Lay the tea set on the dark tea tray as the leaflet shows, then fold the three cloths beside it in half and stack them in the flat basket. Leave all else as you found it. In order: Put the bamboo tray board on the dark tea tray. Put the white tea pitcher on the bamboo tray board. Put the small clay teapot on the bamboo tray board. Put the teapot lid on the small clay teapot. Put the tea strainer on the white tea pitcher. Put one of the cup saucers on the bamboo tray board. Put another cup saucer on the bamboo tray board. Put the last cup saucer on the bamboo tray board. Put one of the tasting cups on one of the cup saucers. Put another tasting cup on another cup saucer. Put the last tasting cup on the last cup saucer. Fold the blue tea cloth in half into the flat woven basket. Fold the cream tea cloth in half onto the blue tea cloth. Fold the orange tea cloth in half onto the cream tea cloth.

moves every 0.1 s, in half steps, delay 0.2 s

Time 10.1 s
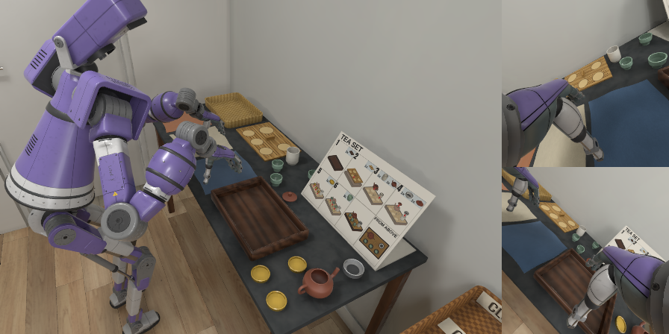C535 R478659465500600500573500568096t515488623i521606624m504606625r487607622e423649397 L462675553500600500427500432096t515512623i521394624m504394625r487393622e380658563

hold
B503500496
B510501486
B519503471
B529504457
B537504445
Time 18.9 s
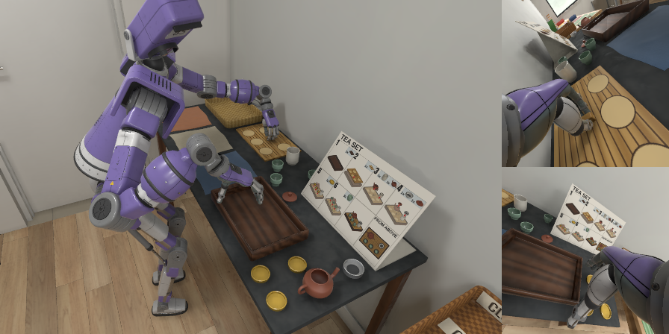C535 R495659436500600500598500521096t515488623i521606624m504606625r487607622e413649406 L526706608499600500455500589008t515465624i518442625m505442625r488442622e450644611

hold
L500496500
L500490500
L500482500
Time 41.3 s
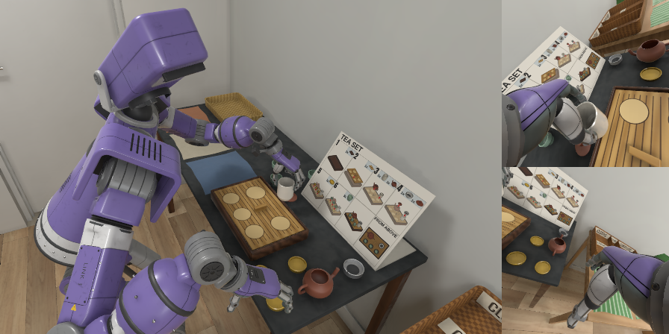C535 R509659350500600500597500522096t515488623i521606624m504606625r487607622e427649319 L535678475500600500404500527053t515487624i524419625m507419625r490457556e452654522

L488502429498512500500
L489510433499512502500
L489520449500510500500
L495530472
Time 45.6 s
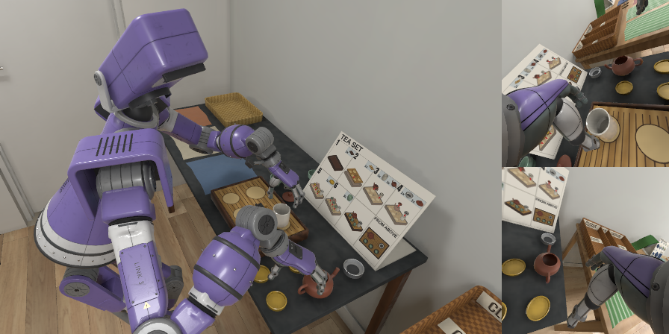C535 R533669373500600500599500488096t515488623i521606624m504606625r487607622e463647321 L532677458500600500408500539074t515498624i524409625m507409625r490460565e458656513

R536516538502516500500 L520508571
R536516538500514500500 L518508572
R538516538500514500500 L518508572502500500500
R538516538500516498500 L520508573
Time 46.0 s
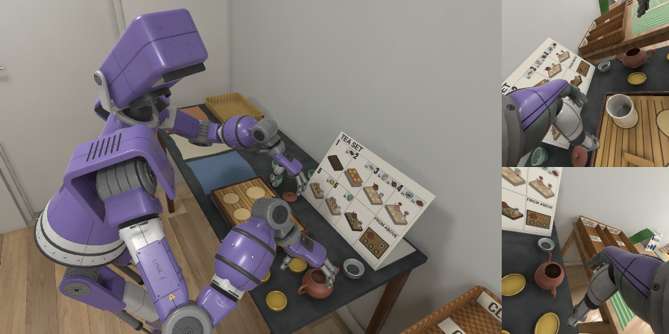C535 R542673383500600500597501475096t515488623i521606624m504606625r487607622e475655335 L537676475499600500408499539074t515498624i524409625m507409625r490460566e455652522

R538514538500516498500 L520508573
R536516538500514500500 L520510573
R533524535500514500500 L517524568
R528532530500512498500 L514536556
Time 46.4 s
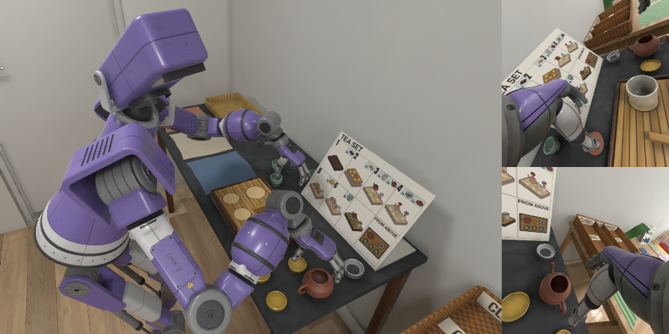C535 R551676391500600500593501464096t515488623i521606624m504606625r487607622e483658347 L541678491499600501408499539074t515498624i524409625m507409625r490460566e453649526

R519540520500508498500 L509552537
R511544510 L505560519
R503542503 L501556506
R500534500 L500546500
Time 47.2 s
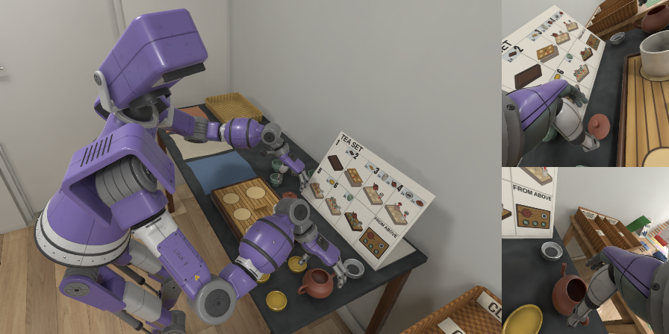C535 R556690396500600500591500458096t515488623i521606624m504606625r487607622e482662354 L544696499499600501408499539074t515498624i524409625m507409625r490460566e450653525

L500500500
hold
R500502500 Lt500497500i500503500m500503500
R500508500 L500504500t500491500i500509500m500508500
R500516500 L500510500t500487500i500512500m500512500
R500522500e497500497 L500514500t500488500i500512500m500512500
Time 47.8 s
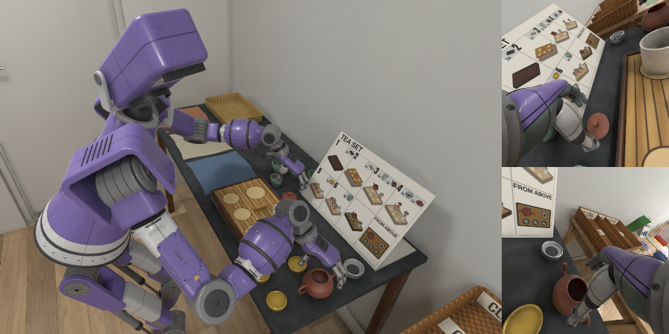C535 R556691396500600500591500458096t515488623i521606624m504606625r487607622e482662354 L544697499499600501408499539073t515497624i524409625m507409625r490460566e450653524

R498524500 L502516500t500489500i500512500m500512500
R500526500 L502518500t500491500i500505500m500505500
R500526502 L500518500t500498500i500505500m500505500
R500526502 L500516500498500499500t500498500m500503500
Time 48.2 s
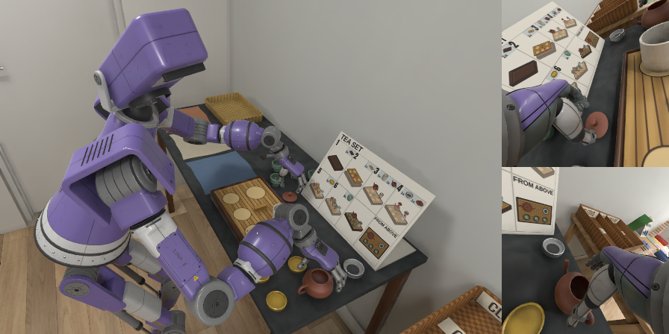C535 R556695396500600500591500458096t515488623i521606624m504606625r487607622e481662353 L544699499500600501408499539045t515484624i524423625m507423625r490460566e450653524

R499524502 L500516500i500502500m500502500
R499524502 L500514500t501493499i499504499m500504499r500500499
R500522502 L501512498t500499500i500501500m500501500r500500501
R500516500 L502510500t500494499i500504500m500504499r500500499
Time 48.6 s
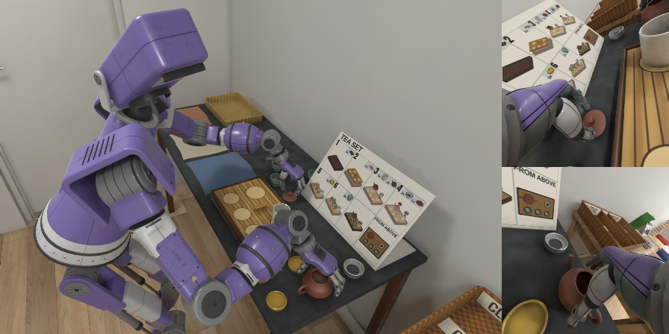C535 R556700396500600500591500458096t515488623i521606624m504606625r487607622e479664354 L544703500500600500408500539036t515480624i524428625m507428625r490460566e450655523

R500510500 L500508500t500502500i500499500m500499500r500500501
Li500499500
hold
hold
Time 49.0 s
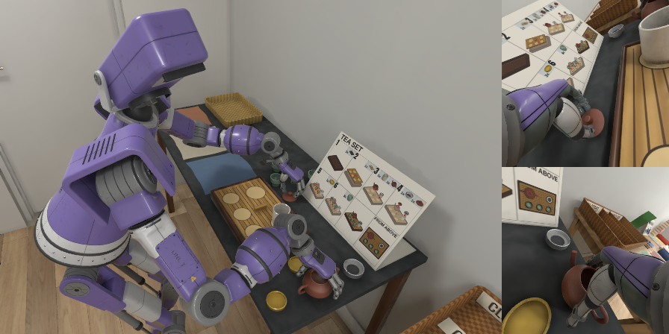C535 R556704396500600500591500458096t515488623i521606624m504606625r487607622e478665354 L544705499500600500408500539029t515475624i524431625m507431625r490460565e450655522

hold
Rt500505501i500495501m500495500r500495500 Lt500496500i500504500m500504500
hold
Rt500504501i500495501m500495500r500495500 Li500504500m500504500
Rt500506500i500494500m500495500r500495500 Lt500497500i500504500m500504500
Rt500506500m500495500r500495500 Li500504500m500504500
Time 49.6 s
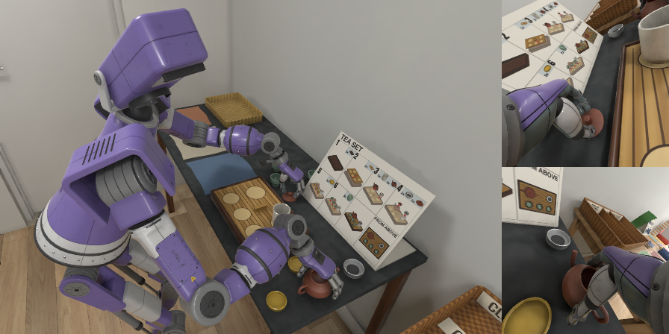C535 R556704397500600500591500458094t515492624i521601625m504602625r488602622e478665354 L544705499500600500408500539027t515475624i524433625m507432625r490460566e450655522

Ri500498500m500495500r500495500 Lt500497500i500504500m500504500
Rt499500500i500502500m500495500r500495500 Lt500497500i500504500m500504500
Rm500499500r500495500 Li500504500m500504500
Rt500510501i500494501m500498500r500496500 Lt499497500i500504500m500504500
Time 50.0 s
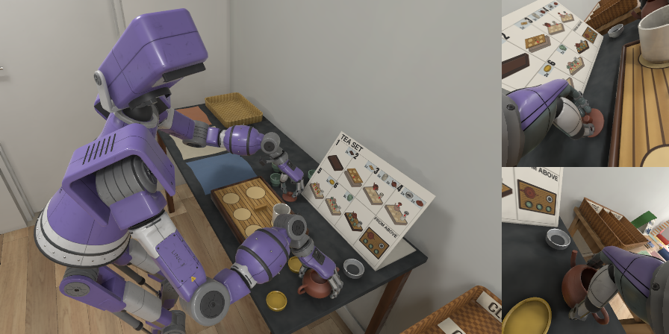C535 R556704396500600500591500458086t515497624i521597625m504597625r488597622e478665354 L544706499500600500408500539021t516472624i524437625m507436625r490460566e450655522

Rt501519501i500488501m500496500 Lt499497500i500505500m500504500
Rt501525500i500486501m500493500 Lt500497500i500505500m500504500
Lt500497500i500505500m500504500
Rt500522500i499487501m500492500r500499500 Lt500496500i500505500m500505500
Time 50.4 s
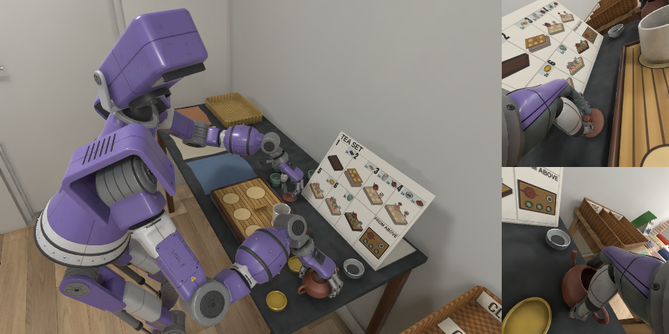C535 R556704397500600500591500458083t515498624i521597626m504597625r488592622e478665354 L544705499500600500408500539013t515469624i524441625m507441625r490460566e450655522

R502500500500502500500 Lt500501500m499500500
Lt501494498i499503498m499503498r500500499
Lt502486495i498505497m499506496r500500497
R500500500 Lt502482494i498506497m500507496
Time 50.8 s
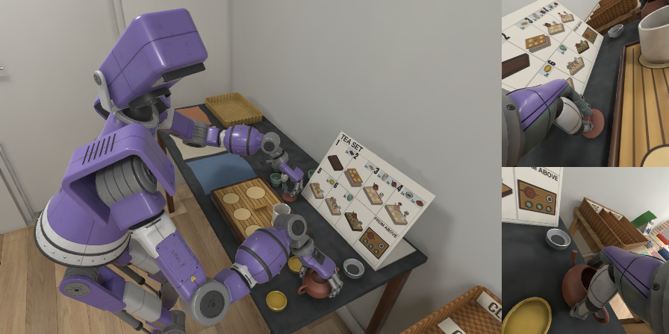C535 R556704397500600500591500457082t515499624i521597625m504597625r488591622e478665355 L544705499500600500408500539008t515468624i524446626m507444626r490460566e450655522

Lt501487496i499505498m500505498r500500497
Li499506498r500500497
Lm500506498
Lr500500497
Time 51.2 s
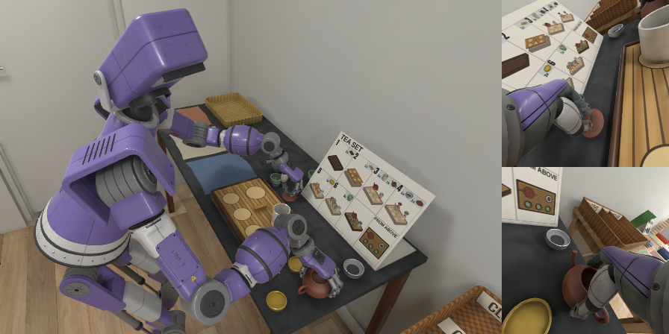C535 R556704397500600500590500457082t515499624i521596625m504597625r488591622e479665355 L544705499500600500408500539006t515465623i523446625m506444625r490460563e450655522

hold
Lt501487496i498507497m499506497r500499497
R500496500 L500498500t501486496m499507497r500499497
R500488500500498500500 L500494500
R500474500500496500500 L500486500t501486495r500499498
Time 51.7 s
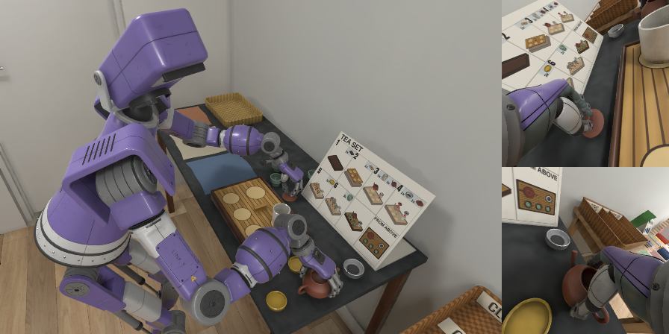C535 R556704397500600500590500457082t515499624i521596625m504597625r488591622e479665355 L544705499500600500408500539006t515466624i524446625m506444625r490459559e450655522

R500460500502496500500 L500478500
R500446500500494500500 L500472502m500507496r500499499
R500434500500492500500e520480489 L500466500t501485495i499508497r500499499
R500428500500492500500e524478488 L500464500
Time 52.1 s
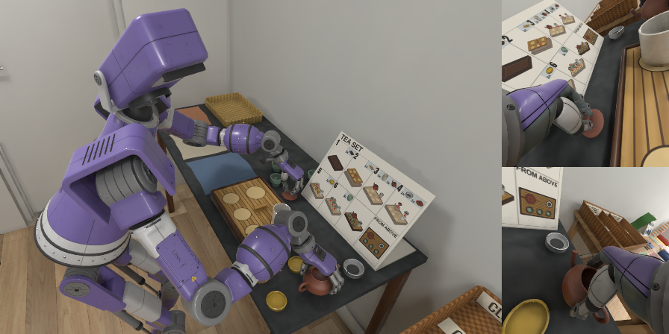C535 R556698397500600500591500460082t515499624i521597625m504597625r488591622e480663353 L544702499500600500408500539005t515465623i523446625m506445625r490458556e450654523

R499424502500492500500e525478494 L500460500
R496424509500488502500e526478498 L499458502t501485495i498508497m500509496
R491426521500484502500 L497458505m499511495
R482440535500480500500 L492464508m499512494
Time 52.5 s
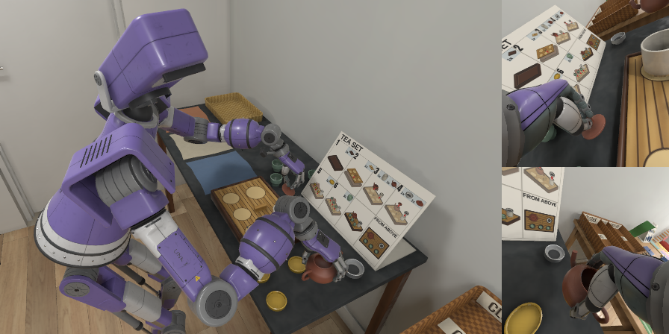C535 R555684397500600500594500465082t515499624i521597625m504597625r488591622e484660352 L544695499500600500408500539000t515462623i524449624m506444625r490457555e450652525

R476456551500474500500 L489464513
R470474561500472500500 L486466520
R467490566500470500500 L482474527500498500500
R467498568500470502500 L479482530
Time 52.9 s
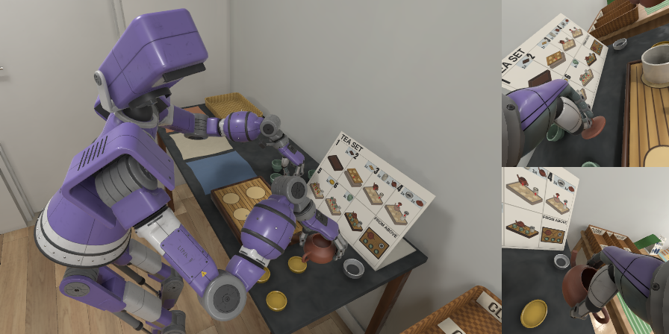C535 R551671406500600500598500482082t515499624i521597625m504597625r488591622e489657355 L542686502500600500408500539000t515461623i524449624m506445625r490457555e449649529

R466498570500470502500 L477488531
R466498570500472500500 L477492532500498502500
R466500570500472500500e509502527 L476496535
R466500568500472500500 L475496533
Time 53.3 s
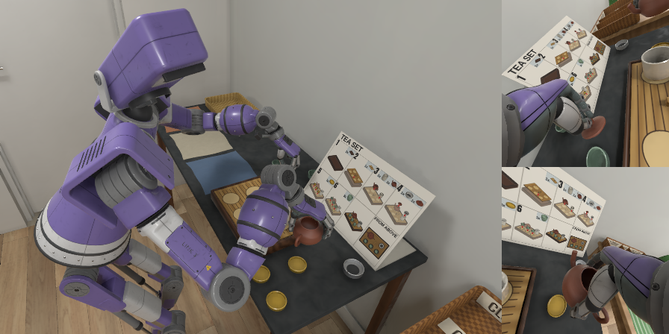C535 R545670419500600500600500501082t515499624i521597625m504597625r488591622e490658359 L539682507500600500408500538000t515461623i524449624m506445625r490457555e446647532

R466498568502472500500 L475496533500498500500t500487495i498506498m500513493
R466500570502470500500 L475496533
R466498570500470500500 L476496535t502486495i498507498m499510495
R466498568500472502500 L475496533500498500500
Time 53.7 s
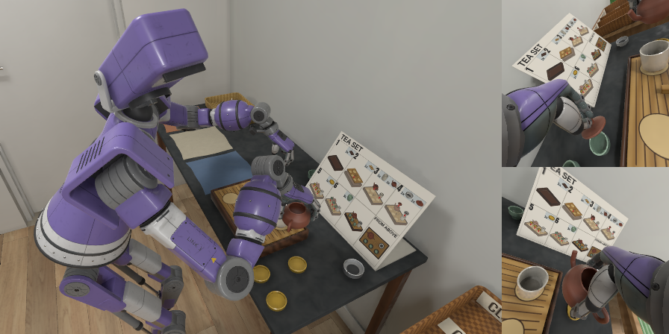C535 R538670434500600500597500522082t515499624i521597625m504597625r488591622e492658366 L533681515500600500407500537000t515461623i524449624m506445626r490457555e440645536

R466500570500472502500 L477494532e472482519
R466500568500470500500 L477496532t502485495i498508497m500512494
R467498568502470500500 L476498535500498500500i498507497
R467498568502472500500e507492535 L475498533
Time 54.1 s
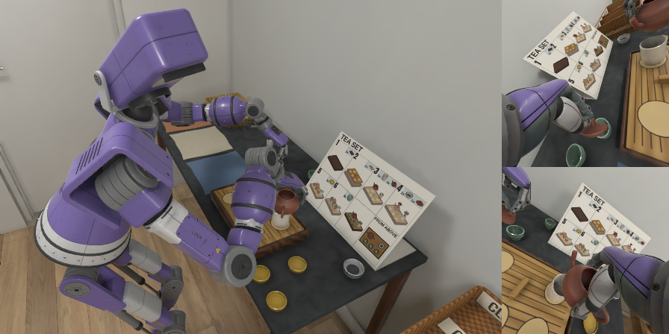C535 R531670449499600500590501543082t515499624i521597625m504597625r488591622e493659375 L528680522500600500407500536000t516456621i523451624m505450623r490457555e434642540

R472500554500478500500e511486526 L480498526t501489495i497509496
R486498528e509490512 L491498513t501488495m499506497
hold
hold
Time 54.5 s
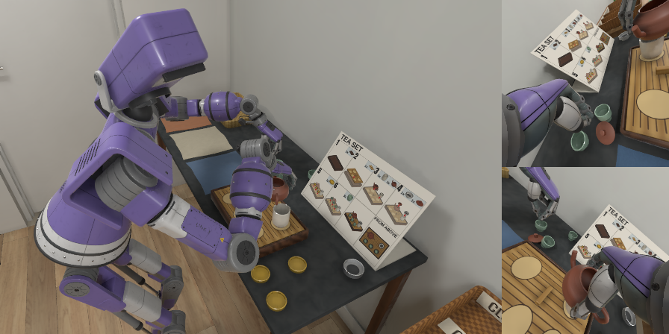C535 R524670463500600500580500561082t515499624i521597625m504597625r488591622e495657383 L523680529500600500406500535000t516456622i524450625m507451623r490457555e428639543

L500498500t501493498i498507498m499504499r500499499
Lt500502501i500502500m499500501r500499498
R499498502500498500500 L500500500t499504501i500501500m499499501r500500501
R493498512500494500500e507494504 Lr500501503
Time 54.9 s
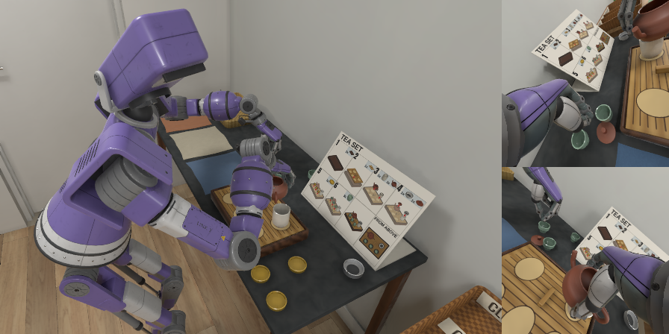C535 R524670464500600500579500561082t515499624i521597625m504597625r488591622e495657383 L523679529500600500406500535000t516456622i524450625m506451624r490457555e428639543

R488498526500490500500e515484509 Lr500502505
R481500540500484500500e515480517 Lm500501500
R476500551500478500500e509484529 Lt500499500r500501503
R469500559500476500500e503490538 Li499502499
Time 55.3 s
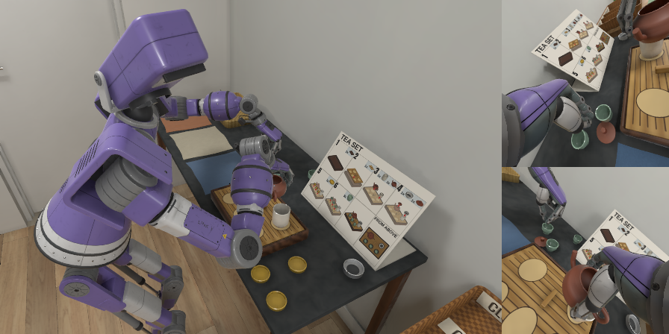C535 R522670468500600500575500566082t515499624i521597625m504597625r488591622e497654385 L523679529500600500406500535000t515459623i524450625m505450625r490458558e428639543

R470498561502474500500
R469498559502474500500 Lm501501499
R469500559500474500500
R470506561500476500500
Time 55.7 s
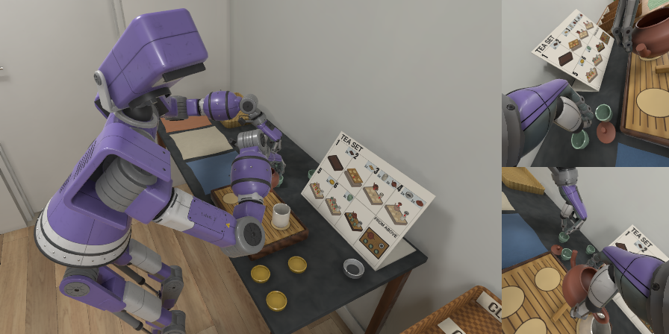C535 R516670479500600500564500577082t515499624i521597625m504597625r488591622e498652391 L523680529500600500406500535000t515459623i524451625m505450625r490458560e428639543

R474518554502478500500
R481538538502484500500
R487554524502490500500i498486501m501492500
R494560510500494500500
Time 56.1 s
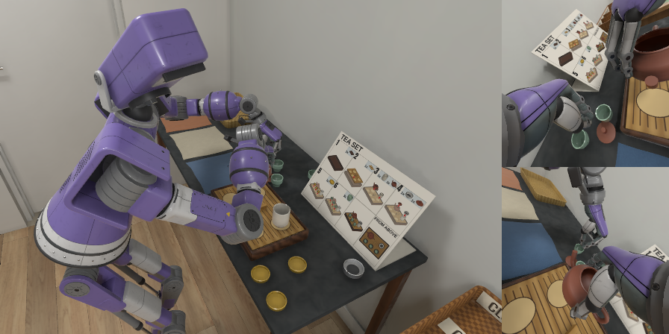C535 R510672492500600500549500587082t515499624i521597625m504597625r488591622e497651401 L523679529500600500406500535000t515459623i524451625m507450625r490458560e428639543

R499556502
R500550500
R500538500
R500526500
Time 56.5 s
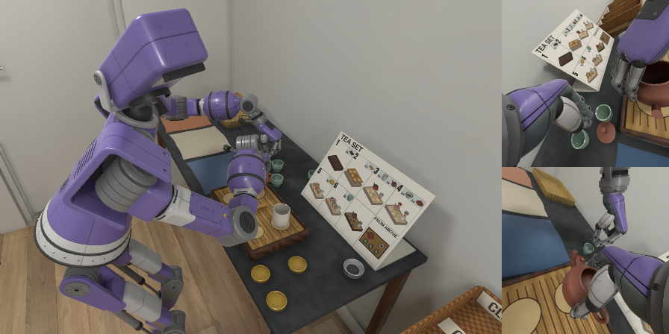C535 R509686495500600499544501590082t515499624i521596625m504597625r488591622e492656401 L523679529500600500406500535000t515459623i524451625m507450625r490458560e428639543

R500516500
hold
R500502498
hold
